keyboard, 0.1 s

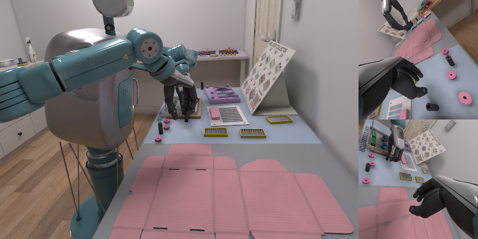R -10 251 641, 0 100 0, 77 0 63, 22, tips 15 28 124, 24 65 125, 7 65 125. L 0 341 915, 0 100 0, -28 0 96, 28, tips 15 -25 125, 24 -68 126, 7 -68 125. Base. Camera 418, -2 39 92, 100 6 0

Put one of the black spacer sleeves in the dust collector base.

L> d1 w15 q2 x1
